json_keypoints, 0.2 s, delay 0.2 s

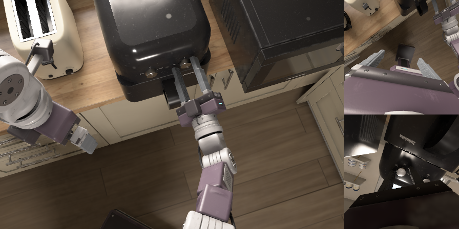R 673 60 1141, 71 71 -1, -56 56 -61, 48. L 373 165 1348, 0 0 -100, 0 -100 0, 110. Camera 342 -79 1950, 24 13 -96, 47 -88 0
{"right": {"points": [588.2, -25.2, 1141.8, 692.2, 40.6, 1161.8, 653.7, 78.7, 1120.4]}, "left": {"points": [373.4, 164.9, 1467.8, 373.2, 99.9, 1347.9, 373.2, 229.9, 1347.8]}}

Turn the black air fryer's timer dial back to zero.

{"right": {"points": [588.7, -23.9, 1141.2, 687.1, 47.5, 1155.2, 660.3, 74.2, 1126.9]}, "left": {"points": [373.3, 164.7, 1467.8, 373.2, 99.7, 1347.8, 373.2, 229.7, 1347.7]}}
